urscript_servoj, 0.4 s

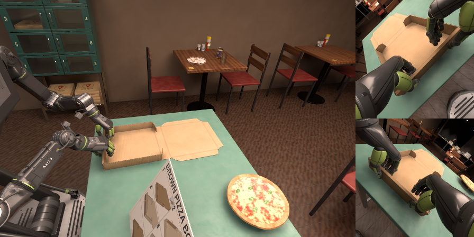R joints 28 37 -55 118 20 -62 47, 435 -65 51, 7 18 -98, 93 34 13, 23, tips 15 28 124, 21 66 125, 4 66 125, -12 66 122, -28 68 109. L joints 19 19 -36 110 20 -83 30, 426 63 23, -15 -10 -98, -96 26 12, 4, tips 17 -39 123, 20 -60 125, 4 -56 123, -12 -53 121, -28 -58 109. Torso joints 456. Base. Camera 598 -790 742, 21 79 -58, 97 -22 4
servoj([0.4928, 0.6423, -0.9607, 2.0522, 0.3488, -1.0858, 0.8221]) # right
rq_move(194) # right
set_thumb([0.015, 0.028, 0.124]) # right
set_index([0.021, 0.066, 0.125]) # right
set_middle([0.004, 0.066, 0.125]) # right
set_ring([-0.012, 0.066, 0.122]) # right
set_little([-0.028, 0.068, 0.109]) # right
servoj([0.3235, 0.3277, -0.6339, 1.9232, 0.3501, -1.4399, 0.5265]) # left
rq_move(243) # left
set_thumb([0.017, -0.039, 0.123]) # left
set_index([0.020, -0.060, 0.125]) # left
set_middle([0.004, -0.056, 0.123]) # left
set_ring([-0.012, -0.053, 0.121]) # left
set_little([-0.028, -0.058, 0.109]) # left
set_torso([0.456])
set_base([0.000, 0.000, 0.0000])

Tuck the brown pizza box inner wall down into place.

servoj([0.3255, 0.6883, -0.9082, 2.1420, 0.0163, -0.8559, 0.9181]) # right
rq_move(193) # right
set_little([-0.028, 0.069, 0.109]) # right
servoj([0.3196, 0.3277, -0.6375, 1.9136, 0.3510, -1.4346, 0.5225]) # left
rq_move(255) # left
set_thumb([0.017, -0.054, 0.117]) # left
set_index([0.020, -0.045, 0.119]) # left
set_middle([0.004, -0.055, 0.122]) # left
